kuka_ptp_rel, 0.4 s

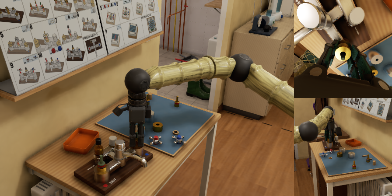R joints 109 37 82 87 104 94 -147, 827 -173 92, 0 0 -100, 27 -96 0, 38. Torso joints 461. Base. Camera 577 797 781, 19 -87 -46, -97 -23 3

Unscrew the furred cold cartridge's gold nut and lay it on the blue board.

PTP_REL {A1 0.56, A2 0.09, A3 -0.94, A4 0.11, A5 0.68, A6 -0.96, A7 12.05}
GRIP(50.1)
